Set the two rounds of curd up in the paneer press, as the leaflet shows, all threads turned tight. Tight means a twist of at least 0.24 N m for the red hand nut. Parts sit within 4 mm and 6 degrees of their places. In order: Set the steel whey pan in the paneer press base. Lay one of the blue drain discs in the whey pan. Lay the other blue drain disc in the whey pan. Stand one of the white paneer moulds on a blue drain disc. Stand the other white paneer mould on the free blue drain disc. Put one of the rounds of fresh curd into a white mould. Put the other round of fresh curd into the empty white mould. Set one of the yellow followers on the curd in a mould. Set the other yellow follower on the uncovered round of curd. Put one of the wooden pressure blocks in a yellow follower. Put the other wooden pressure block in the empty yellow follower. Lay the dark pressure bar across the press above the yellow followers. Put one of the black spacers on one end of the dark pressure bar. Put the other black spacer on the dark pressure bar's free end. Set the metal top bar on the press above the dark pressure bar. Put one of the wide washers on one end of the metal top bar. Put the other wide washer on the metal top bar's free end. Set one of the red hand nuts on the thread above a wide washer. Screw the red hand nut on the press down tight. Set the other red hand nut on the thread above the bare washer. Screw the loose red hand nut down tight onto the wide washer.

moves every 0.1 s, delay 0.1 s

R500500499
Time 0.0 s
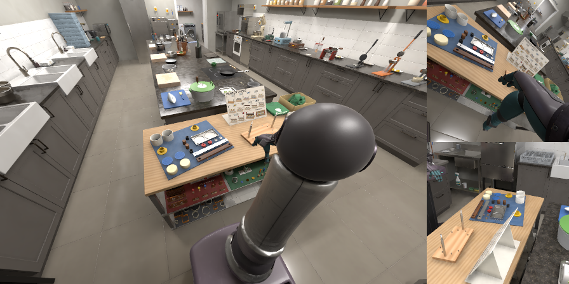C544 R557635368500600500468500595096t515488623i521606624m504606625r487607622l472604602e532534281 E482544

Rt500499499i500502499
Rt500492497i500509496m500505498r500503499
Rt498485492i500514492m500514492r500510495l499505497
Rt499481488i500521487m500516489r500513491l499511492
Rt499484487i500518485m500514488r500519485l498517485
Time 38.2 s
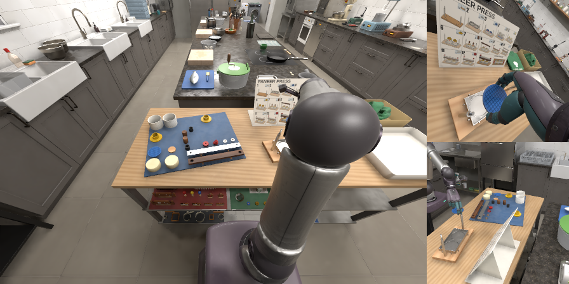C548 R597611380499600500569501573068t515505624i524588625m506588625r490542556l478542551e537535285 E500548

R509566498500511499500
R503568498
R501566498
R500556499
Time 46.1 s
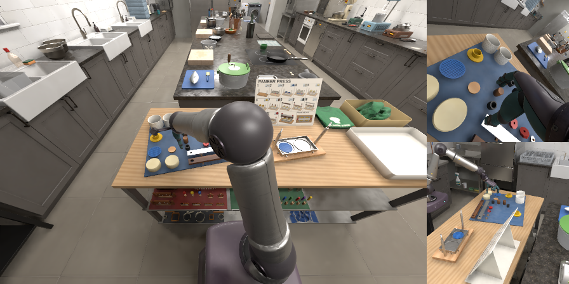C548 R453639375501600500462500593084t515497624i523596625m506596626r490541566l479539559e508542290 E500548

R428518496501485501500
R433522497501486500500
R441525497500488500500
R458525498500491501500
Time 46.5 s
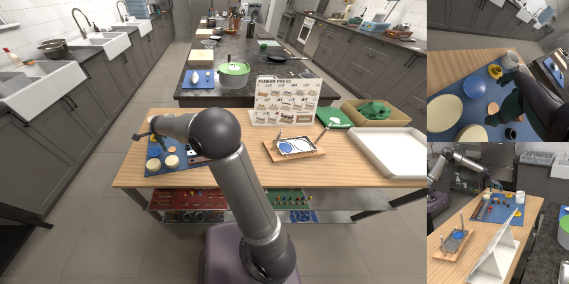C548 R429644374500600500447500585084t515497624i523596625m506596626r490541566l479539559e498550297 E500548

R474521498
R489513499
R496507499
R500502499
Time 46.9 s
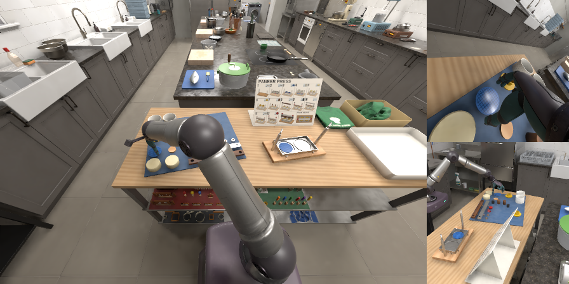C548 R415653374500600500439500579084t515497624i523596625m506596626r490541566l479539559e492557302 E500548

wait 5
R502499499
hold
hold
hold
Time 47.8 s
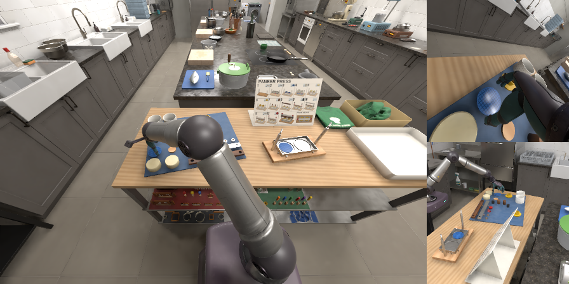C548 R415653374500600500439500579084t515497624i523596625m506596626r490541566l479539559e492558302 E500548

R501502498500499500500
R500505498
R500511497500499499500
R499516497
R500516497
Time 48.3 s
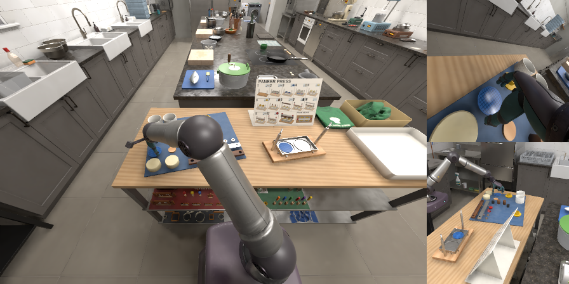C548 R415655374500600500438500579084t515497624i523596625m506596626r490541566l479539559e492558302 E500548

R500513498t500505500i500495500m500495500
R501508498
Rt500505500i500496500m500495500
Rt499505500i500496500m500495500
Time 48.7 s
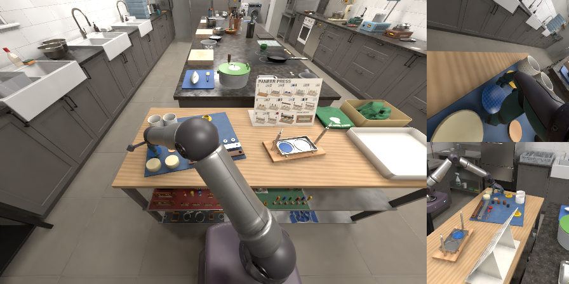C548 R415660373501600500438500579076t516501624i523592625m506593625r490541566l479539559e490560303 E500548

Rt499505500i500495500m500495500
Rt499500500i501500500m500495500
Rt501505500i500499500m500499499
Rt501513500i500496500m500496499r500500498l500501498
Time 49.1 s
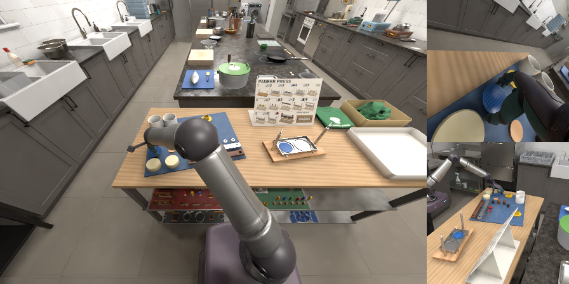C548 R415660373501600500438500579071t515503624i524589625m506589626r490541566l479539559e490560303 E500548

Rt501520500i499492500m500493499r500500497l501500497
R501497500i499491500m500491499r500500497l501501497
R501492500t501518499i499489500m500489499r500500497l501501498
R503484500r500500497l501500498
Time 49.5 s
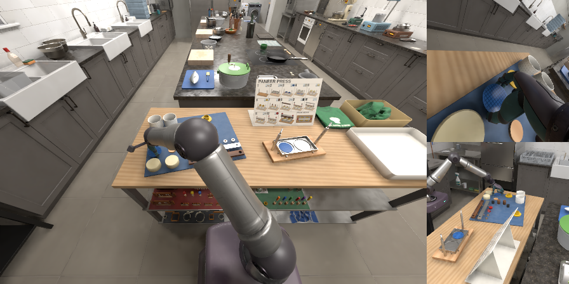C548 R415660373501600500438500579068t515506625i524589625m506589625r490541563l479539557e490560303 E500548

R515474500500502500500i499490500m500490499l500500498
R530467500500505500500t501519499m500491499r500500497l500500498
R548467501500507500500
R561470502500508500500r500501497l500501498
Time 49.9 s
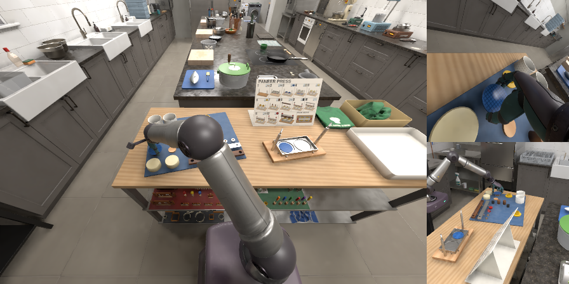C548 R418654373500600500440500580068t515505624i524588625m506588625r490541560l479540554e493556301 E500548

R569475502500509500500
R572478503500509500500
R573480503500510500500t500519499r500501499l500501499
R574481503500510500500
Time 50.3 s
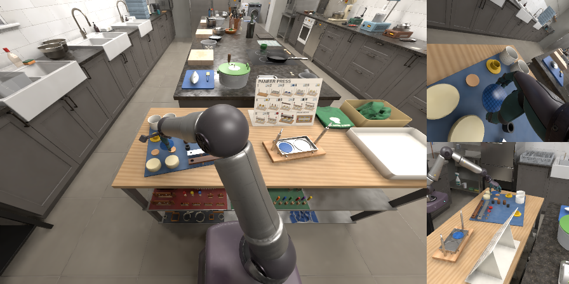C548 R438645374500600500447500585068t515505624i524588625m506588625r490541557l479541552e504546296 E500548

R574481503500511500500
R574481502500511500500
R574480502500511500500
R574480502499511499500
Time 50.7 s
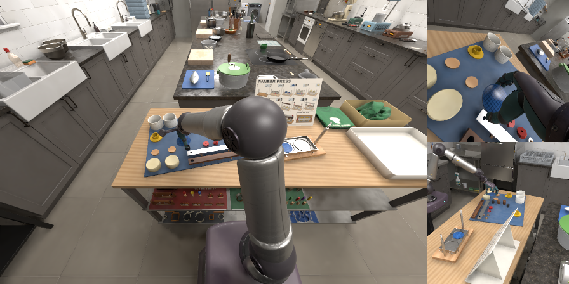C548 R458640376500600501456499590068t515505624i524588625m506588625r490542557l478542551e516539290 E500548

R574480503499512499500
R574481503500512499500
R574481503500512500500
R574481502500512500500
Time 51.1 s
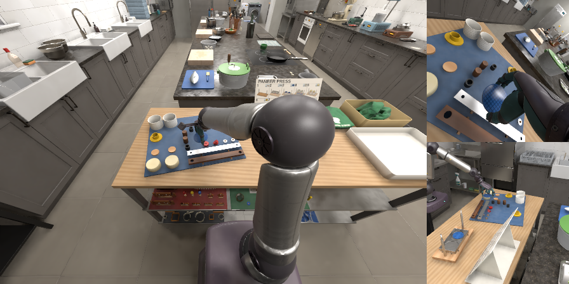C548 R484633377500600500470500595068t515505624i524588625m506588625r490542557l478542551e526535283 E500548

R574481502500513500500
R574480502500513500500
R574480502500513500500
R574480502500513500500
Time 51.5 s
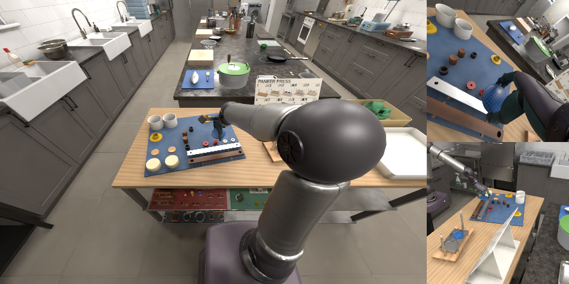C548 R507628379500600500483500599068t515505624i524588625m506588625r490542557l478542551e532533276 E500548

R574481503500513500500
R574480503500513499500
R575481503500513499500
R574481502500513500500
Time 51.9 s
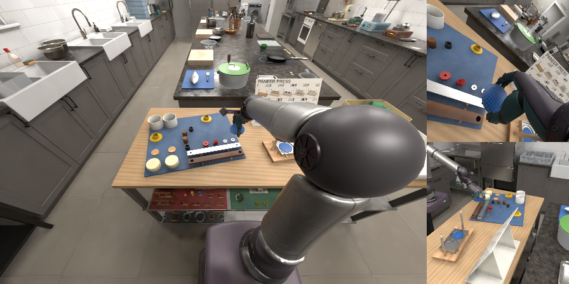C548 R531621380500600500497500600068t515505624i524588625m506588625r490542557l478542551e536532272 E500548

R574480502500513500500
R574480502500513500500
R574480503500513500500
R574481503500513500500
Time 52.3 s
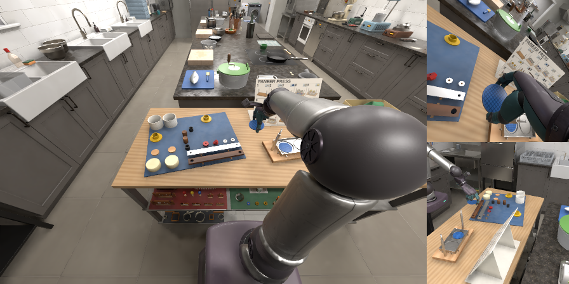C548 R554615381500600500512500599068t515505624i524588625m506588625r490542557l478542551e538532272 E500548

R574481502500512499500
R574481502500512499500
R574481502500512499500
R574481503500512500500
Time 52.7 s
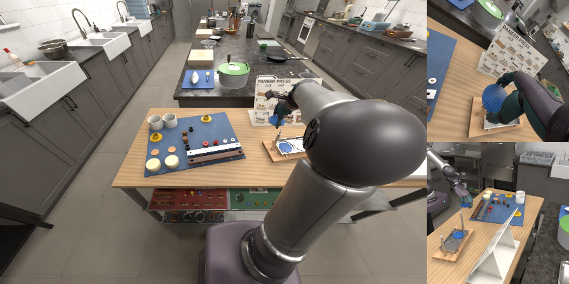C548 R577610382500600500525500597068t515505624i524588625m506588625r490542557l478542551e541533277 E500548

R574483502500512500500
R574485502501513500500
R575490502501513500500
R574496502501513500500
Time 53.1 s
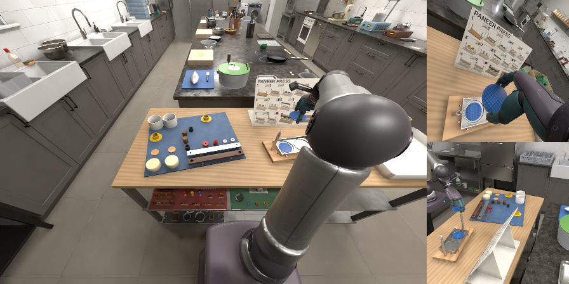C548 R601604384500600500538500593068t515505624i524588625m506588625r490542557l478542551e546535284 E500548

R567510502500513500500
R556525501500513499500
R538544501500512499500
R521559500500510499500
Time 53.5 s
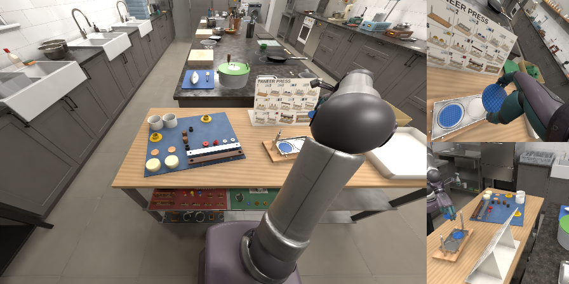C548 R622606385499600500551500586068t515505624i524588625m506588625r490542557l478542551e554540294 E500548

R508569499500507500500
R502572499500505500500
R500570499
R499565499501502499500t502519499r499501499
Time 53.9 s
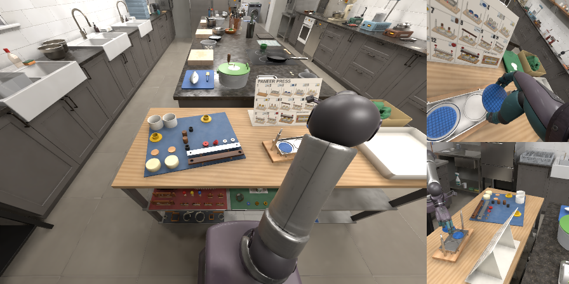C548 R628626385500600500559501581068t515505624i524588625m506588625r490542557l478542551e558545300 E500548

R499551498
R499536498
R500519498
hold
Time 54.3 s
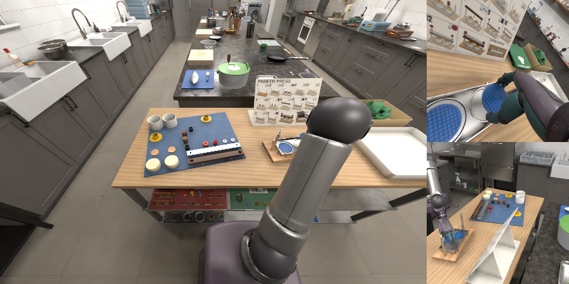C548 R628643385500600500560500580068t516505624i524588625m506588625r490543556l478542551e561549305 E500548

hold
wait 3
R499500500
R498500499
hold
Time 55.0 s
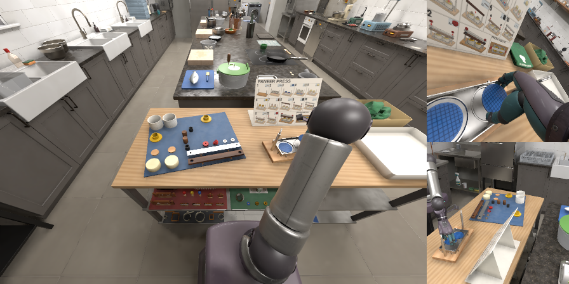C548 R628647385500600500560499580068t516505624i524588625m506588625r490543556l478542551e562549305 E500548

R498499499
Rt500519499
hold
hold
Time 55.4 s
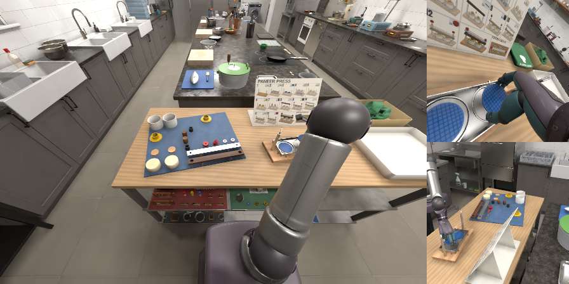C548 R627647385500600500560499580068t516505624i524588625m506588625r490543556l478542551e562549305 E500548

R500503498500500502500
R500507497499500503500
R501513496499500504500
R500517497499500505500
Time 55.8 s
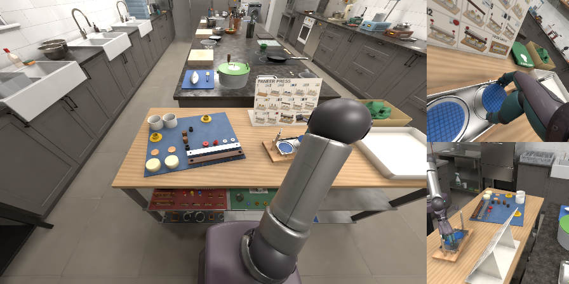C548 R627648385498600500560501580068t515505624i524588625m506588625r490543556l478542551e563550305 E500548

R500518497
R500516497
R499510498
Rt500514500i499493500m500494500
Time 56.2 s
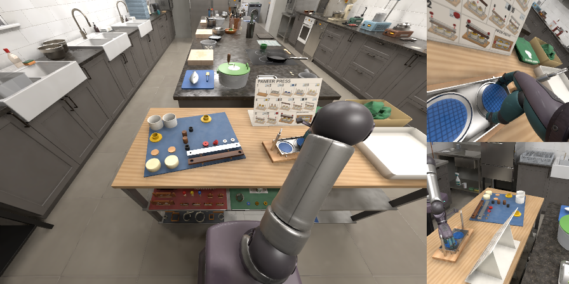C548 R627654384495600499560504580068t515505624i524588625m506588625r490543556l478542551e566552306 E500548

Rt500505500i500498500m500498500
Rt500499500i500501500m500501500
Rt500497500i500503500m500503500
Rt500496500i500506500m500505500
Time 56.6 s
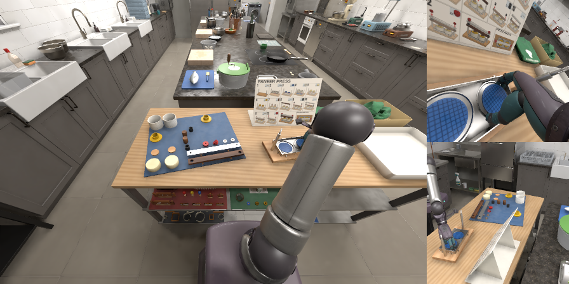C548 R627654384495600499560504580071t515503624i524589625m506588625r490543556l478542551e567552307 E500548

R500500500i500505500m500505500
Ri500505500m500505500
Ri500506499m500505500
Ri500507499
Rm500506500
Ri500508499
Ri500509499m500507500
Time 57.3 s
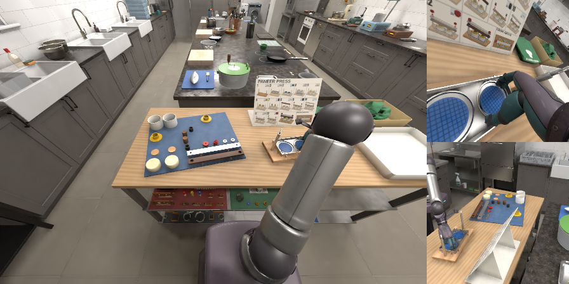C548 R627654384495600499560504580077t515499624i524591626m506591625r490543556l478542551e567552307 E500548

hold
Ri500510498
Rm500507500
R502499500i501510498
R502494500i501511499m500507501
R502485501m500507501
R500469502
R494455502t500493500i500504500m500508499r500499502l500499501
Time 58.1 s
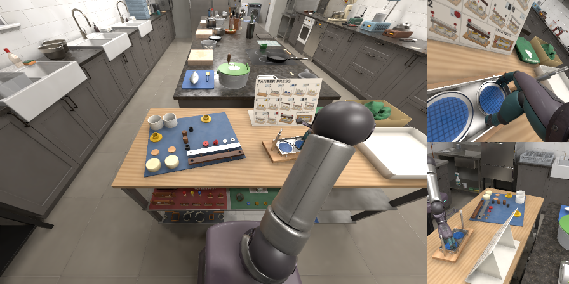C548 R627653384495600499560504580084t515499624i524600625m506597626r490543556l478542551e566552306 E500548

R480447506500496500500t500492500m500505500r501497503l500500503
R465448511500491499500i499500501m500503500r500498506l500499503
R450458517500488499500r500499504l501498506
R440469521500486499500m500499500
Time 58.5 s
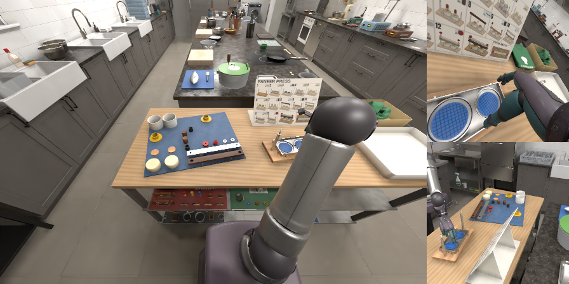C548 R623638386495600499557504582096t515491624i524604625m506604625r490540560l478541554e560547302 E500548

R433481523500485500500i500499500r500500502l500500503
R430489525500485500500r500500502l500500502
R429495525500485500500r500500502
R429497525501486500500r500500502
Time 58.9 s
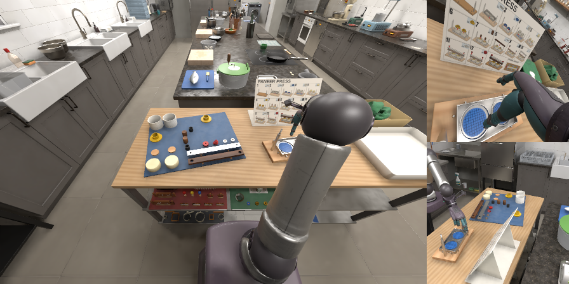C548 R603631393496600498544503590095t515491624i523599626m506603625r490540563l478540558e552543299 E500548

R429499525501485500500r500500502
R429500525501485500500
R429500525501484499500
R429500525501484499500
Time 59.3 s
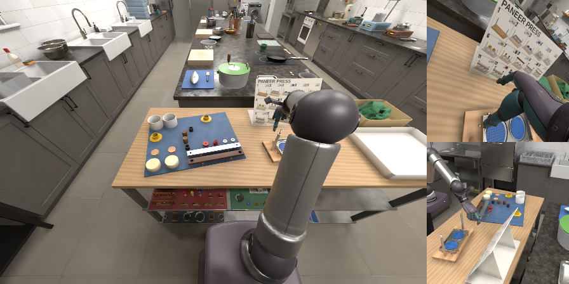C548 R583630400497600498531503595094t515491624i523598627m506603625r490540565l478539559e547542300 E500548

R430500525501484499500
R429500525501484500500
R429500525500484500500
R429500525500484500500
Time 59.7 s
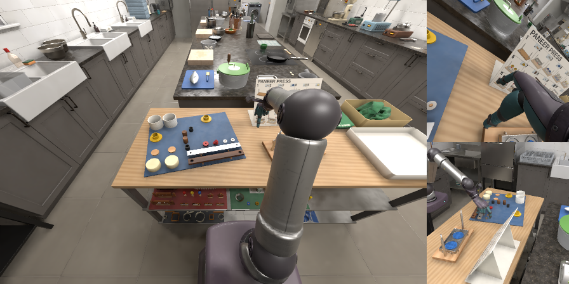C548 R558630410498600499511502599094t515491624i523598627m506603625r490540566l478539559e542543303 E500548

R429500524501485500500
R430500524501485500500
R430500524501485500500
R430500525501485500500e478519524
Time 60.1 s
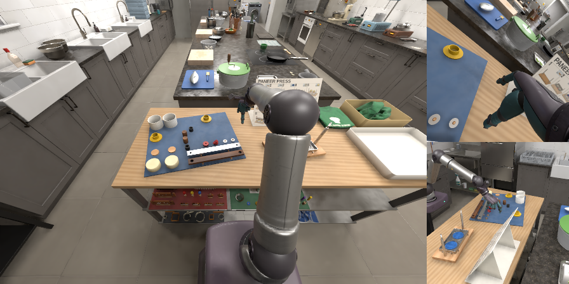C548 R535631418499600499494501600094t515491624i523598627m506603625r490540566l478539559e537547308 E500548

R429500525501486500500e476521525
R429500525501486500500
R430501524501487499500
R431502524501487500500
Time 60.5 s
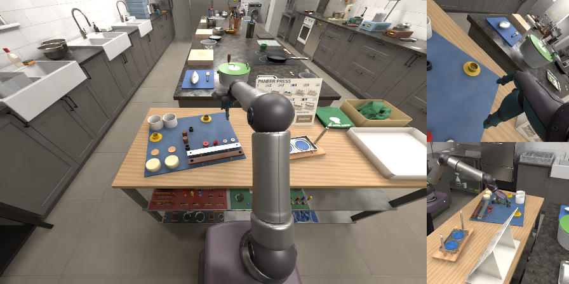C548 R516631425499600499480501598094t515491624i523598627m506603625r490540566l478539559e530553316 E500548

R434507523501488500500
R442512520501490500500
R458516514501493500500
R474516508501495500500
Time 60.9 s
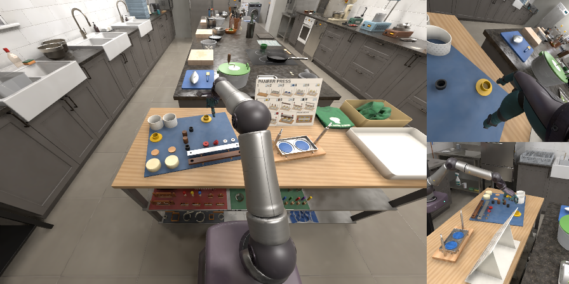C548 R492633434500600499465501594094t515491624i523598627m506603625r490540566l478539559e523563324 E500548

R488511503
hold
hold
hold
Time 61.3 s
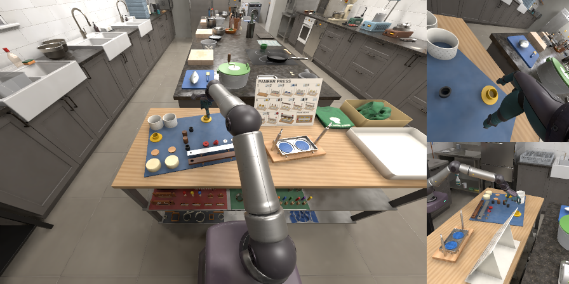C548 R485637436501600500461500592094t515491624i523598627m506603625r490540566l478539559e520568327 E500548

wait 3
R502499499
R503499499
hold
hold
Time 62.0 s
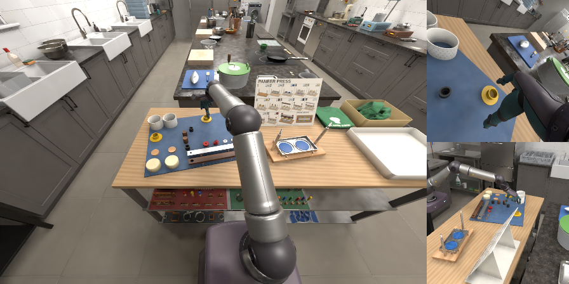C548 R485638436500600500461500592094t515491624i523598627m506603625r490540566l478539559e520568327 E500548

hold
hold
B500503500
B500512500
B501525500
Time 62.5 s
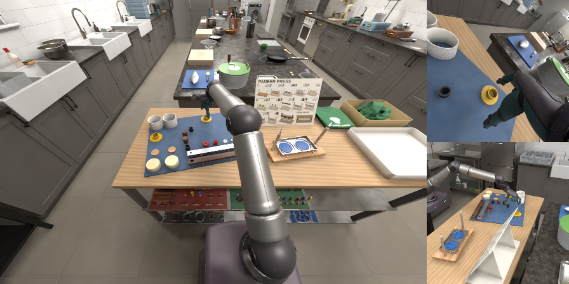C548 R485638436500600500461500592094t515491624i523598627m506603625r490540566l478539559e520568327 E500548

B501538500
B501549500
B501557500
B502562500
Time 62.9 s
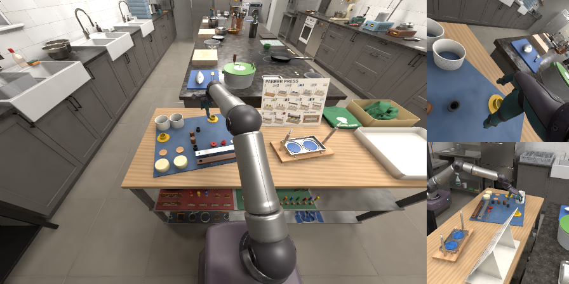C548 R485638436500600500461500592094t515491624i523598627m506603625r490540566l478539559e520568327 E500548

B502563500
B501562500
B501557500
B501550500
